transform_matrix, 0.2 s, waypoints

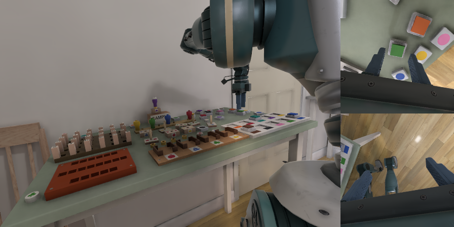R 384 -271 235, 0 0 -100, 0 -100 0, 110. L 538 174 48, 0 0 -100, 92 -38 0, 48. Base. Camera -361 210 211, 91 37 -20, 36 -93 -10
right matrix: 1.000 0.000 0.000 0.384 0.000 -1.000 0.000 -0.271 0.000 0.000 -1.000 0.235; gripper: 0.110
left matrix: 0.383 0.924 0.003 0.538 0.924 -0.383 0.001 0.174 0.002 0.002 -1.000 0.048; gripper: 0.048
base: 0.000 0.000 0.000

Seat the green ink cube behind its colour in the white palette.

right matrix: 1.000 0.000 0.000 0.384 0.000 -1.000 0.000 -0.271 0.000 0.000 -1.000 0.236
left matrix: 0.386 0.922 0.007 0.538 0.923 -0.386 0.002 0.174 0.005 0.006 -1.000 0.028; gripper: 0.047
base: 0.000 0.000 -0.001
